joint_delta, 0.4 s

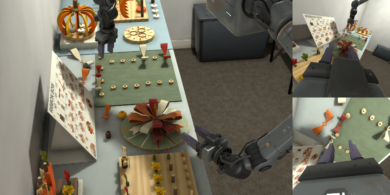R joints 91 63 -123 102 -61 -15 11, 428 -425 165, 7 -15 -99, -89 -46 0, 46. L joints -7 76 -52 99 16 59 43, 316 283 221, 33 -95 -1, -95 -33 -1, 49. Torso joints 735. Base. Camera 838 1339 1255, -26 -76 -60, -94 34 -2

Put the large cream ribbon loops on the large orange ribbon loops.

R471515509317543547380500 L525503467498518500509500 B500500500
